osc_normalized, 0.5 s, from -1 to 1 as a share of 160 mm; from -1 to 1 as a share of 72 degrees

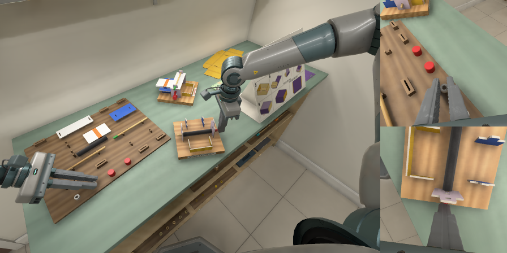R 533 -250 43, 0 0 -100, 100 -8 0, 0. L 427 236 33, 1 -71 -70, -100 -1 0, 14. Base. Camera 130 -18 576, 63 -16 -76, -24 -97 0

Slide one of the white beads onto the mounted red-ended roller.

[0.000, 0.000, 0.000, 0.000, 0.000, 0.000, 1.00, 0.131, -0.290, 0.124, 0.008, 0.293, 0.292, 0.87, 0.000, 0.000, 0.000]
